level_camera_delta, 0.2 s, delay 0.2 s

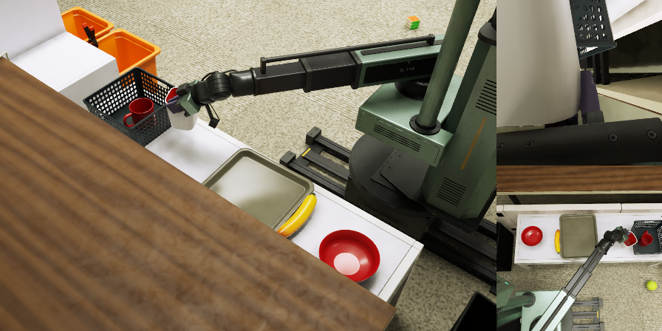R -233 962 1161, -79 56 23, -24 6 -97, 8. Camera 1546, 0 73 69, 100 0 0

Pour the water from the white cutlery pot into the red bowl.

R500479500500500498492
